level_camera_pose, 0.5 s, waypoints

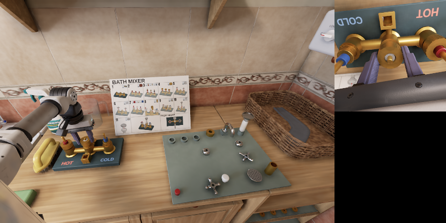R -359 491 436, 0 100 0, -97 0 -24, 41. Base. Head 28 37. Camera 1473, 0 61 80, 100 0 0
R410623359500600500403500476041 B500500500 E500500

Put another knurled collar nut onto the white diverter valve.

R410625359500600500403500476032
